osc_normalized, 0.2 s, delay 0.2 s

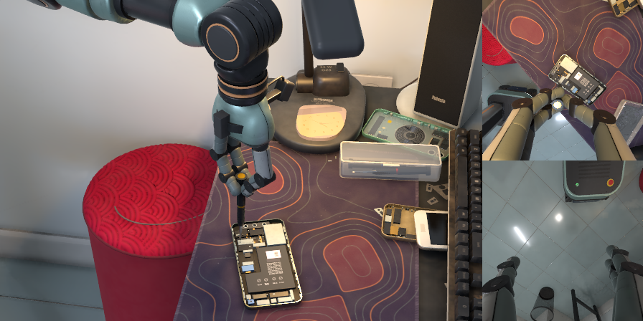R 433 -237 64, 0 0 -100, 0 100 0, 126, tips 0 -75 146, 12 74 147, -12 74 147. L 484 577 121, 0 0 -100, 100 10 0, 0, tips 0 6 145, 12 -6 146, -12 -5 145. Camera 1127 124 826, -63 44 -65, 58 81 -1

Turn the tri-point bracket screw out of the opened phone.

[0.000, 0.000, 0.000, 0.000, 0.000, 0.000, -1.00, 0.000, 0.000, 0.000, 0.000, 0.000, 0.000, 0.000, 0.000, 0.000, 0.004, -0.023, 0.000, -0.002, 0.003, -0.657, 1.00, 0.000, 0.000, 0.000, 0.000, 0.000, 0.000, 0.000, 0.006, -0.005]
